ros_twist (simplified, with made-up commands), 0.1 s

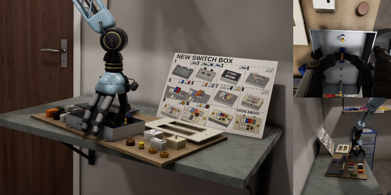R 603 -332 46, 0 -1 -100, -97 24 0, 11, tips 0 -18 175, 30 101 174, 0 16 177, -30 95 176. Camera -355 -970 374, 86 46 -20, 48 -88 4

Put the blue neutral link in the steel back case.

twist: {linear: {x: 0.000, y: -0.001, z: -0.020}, angular: {x: 0.00, y: 0.00, z: 0.00}}
gripper: {position: 0.000}
thumb: {thumb_x: 0.000, thumb_y: 0.000, thumb_z: 0.000}
index: {index_x: 0.000, index_y: 0.000, index_z: 0.000}
middle: {middle_x: 0.000, middle_y: 0.000, middle_z: 0.000}
ring: {ring_x: 0.000, ring_y: 0.000, ring_z: 0.000}
